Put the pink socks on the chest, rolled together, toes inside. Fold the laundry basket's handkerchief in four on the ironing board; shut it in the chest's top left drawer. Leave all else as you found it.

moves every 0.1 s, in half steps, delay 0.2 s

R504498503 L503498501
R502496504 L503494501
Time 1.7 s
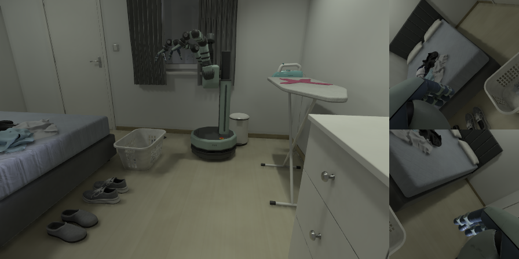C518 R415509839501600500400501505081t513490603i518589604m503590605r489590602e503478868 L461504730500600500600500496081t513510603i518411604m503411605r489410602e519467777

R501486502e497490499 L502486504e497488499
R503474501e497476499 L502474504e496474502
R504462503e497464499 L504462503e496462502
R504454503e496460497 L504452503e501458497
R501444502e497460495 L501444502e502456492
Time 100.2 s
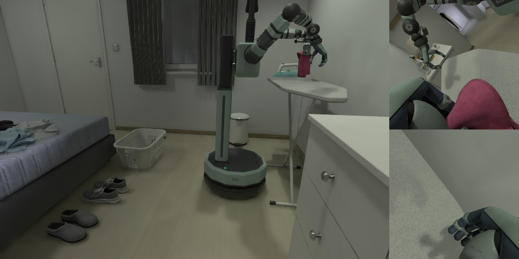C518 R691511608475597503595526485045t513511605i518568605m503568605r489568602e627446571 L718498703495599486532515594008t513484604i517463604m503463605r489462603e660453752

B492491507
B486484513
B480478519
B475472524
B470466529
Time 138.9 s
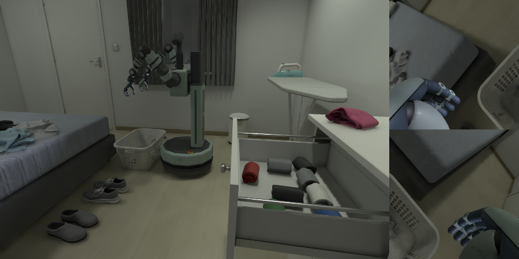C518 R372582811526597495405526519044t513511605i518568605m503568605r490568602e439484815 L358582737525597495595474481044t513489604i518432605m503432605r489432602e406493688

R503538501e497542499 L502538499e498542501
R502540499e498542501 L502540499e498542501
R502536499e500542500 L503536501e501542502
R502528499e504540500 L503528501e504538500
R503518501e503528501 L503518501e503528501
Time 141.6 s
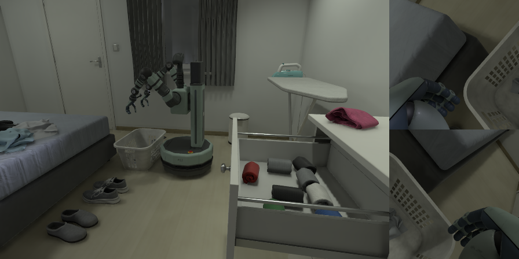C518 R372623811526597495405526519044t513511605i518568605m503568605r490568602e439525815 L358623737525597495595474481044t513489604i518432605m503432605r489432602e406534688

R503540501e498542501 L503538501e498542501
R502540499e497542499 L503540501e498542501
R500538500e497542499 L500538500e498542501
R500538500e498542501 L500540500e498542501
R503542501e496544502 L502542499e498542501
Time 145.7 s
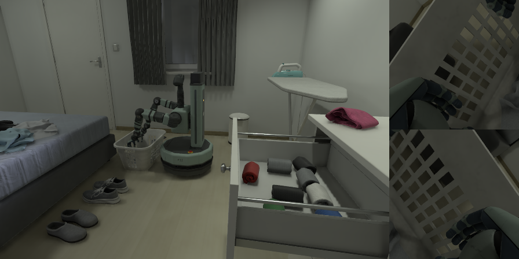C518 R348727811503600499401503510027t512519604i517559605m503560605r490560602e402615816 L340727765504600499590496456029t513481605i518440605m503440605r489440602e381622716

R495586496500500504500 L497586506
R495568496502500504500 L498566505502500504500
R498544496502500504500 L499542503
R499518498 L500520500
R500502500
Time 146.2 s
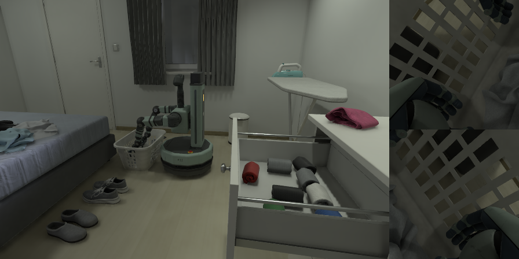C518 R347748810500600500400500510027t512519604i517559605m503560605r490560602e400636815 L339748767500600500590500456028t513481605i518441605m503440605r489440602e382641721

hold
L500498500
R498508501 L496506502
R494526501 L491526505
R494544501 L489544506498500501500
R494554501 L491554505
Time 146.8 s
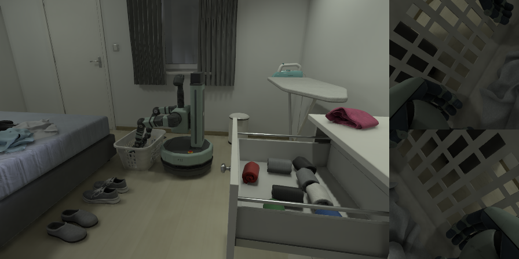C518 R346749810500600500400500510027t512519604i517559605m503560605r490560602e401637815 L339749767500600500590500456028t513481605i518441605m503440605r489440602e382642722

R498552501 L495550503
R506538499 L504538498
R511522499 L509522495
R512512498 L511512494
R511506499 L509506495
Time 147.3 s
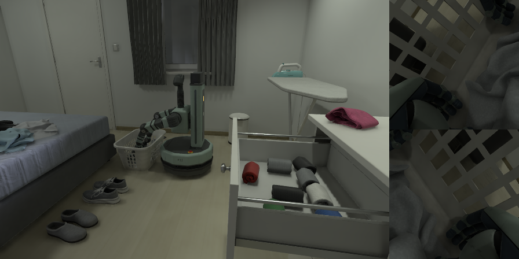C518 R346762810500600500400500510027t512519604i517559605m503560605r490560602e403652814 L338762768500600500590500456028t513481605i518441605m503440605r489440602e386656725

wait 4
Rt501499500
R499498498
L497498499
hold
hold
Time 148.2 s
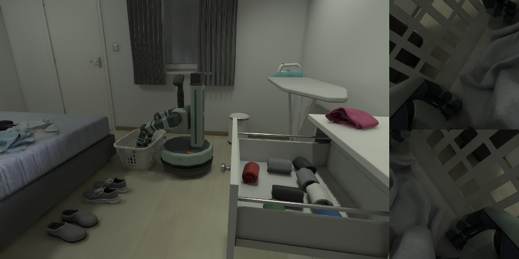C518 R347763810500600500400500510028t513519604i517559605m503560605r490560602e403652813 L339763767500600500590500456028t513481605i518441605m503440605r489440602e387657724

hold
R500500500
R500502500 L502500499
R500504500 L502504499
Rt500501500 L500506500
R503506501 L500504500
hold
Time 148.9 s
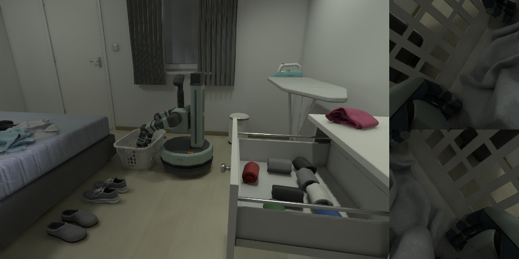C518 R347763810500600500400500510029t513518604i517559605m503560605r490560602e403653813 L339764767500600500590500456028t513481605i518441605m503440605r489440602e387658725

Rt500502500 Li500499500
hold
Rt500503500
R503504501i500498500m500497500r500496500 Lt500497500i500503500m500503500r500503500
Rt500505500i500497500m500496500r500494500 L502504499t500495500i500505500m500505500r500505500
Ri500497500m500496500
Rt500505500i500497500m500496500r500494500 Lt500495500i500505500m500505500r500505500
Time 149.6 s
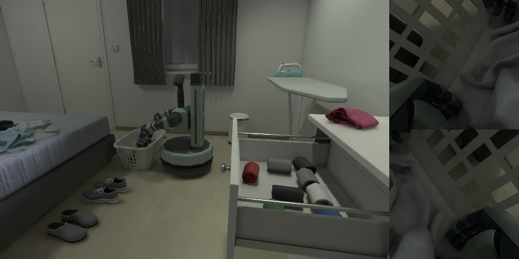C518 R347763810500600500400500510026t513519604i517558605m503557605r490557602e403653813 L338764767500600500590500456025t513480605i518443605m503442605r489442602e387658725

Rt500504500i500496500m500496500r500494500 Lt500495500i500505500m500505500r500505500
Rt500504500m500495500r500494500 Li500505500m500505500r500505500
Rt500504500i500496500m500495500r500494500 Lt500495500i500505500m500505500r500505500
Rt500504500i500496500m500495500r500494500 Lt500495500i500505500m500505500r500505500
Rt500505500m500495500r500494500 Lt500495500i500505500m500505500r500505500
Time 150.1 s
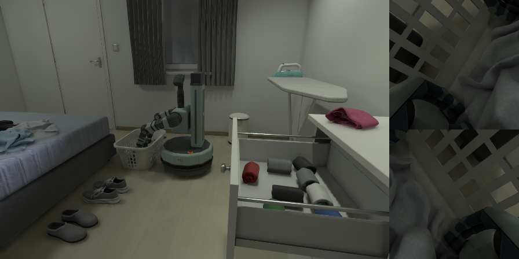C518 R347763810500600500400500510017t512523604i517553605m503552605r490550603e403653813 L338764767500600500590500456013t513475605i518449605m503449605r489449602e387658725

Rt500505500i500496500m500495500r500494500 Lt500495500i500506500m500505500r500505500
Rt501505500i500496500m500495500r500494499 Lt500495500i500506500m500505500r500505500
Rt501505500i500496500m500495500r500495499 Lt500495500i500506499m500505500r500505500
Rt501505500i500496500m500495500 L504506498t500494500i500506498m500505500r500505500
Rt500505500i500496500m500495500r500498500 Li500504499r500505500
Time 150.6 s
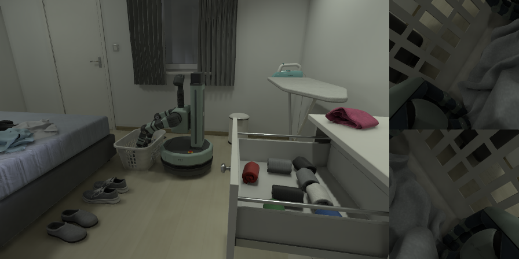C518 R347763810500600500400500510003t512530604i517547605m503544605r490540602e403653813 L338764767500600500590500456000t512469605i518456606m503457606r489457602e387658725

Rt500506500i500495500m500495500 L504506498t501489496i499508497m500504498
Rt500502499i500495499 Lt502481493i498512495m501506497
R504504500i500494499 L504506498t503476490i498516493m501508496
Rt501508498i500497499m500497498 L504504498
Rt501516495i500494498m501495497
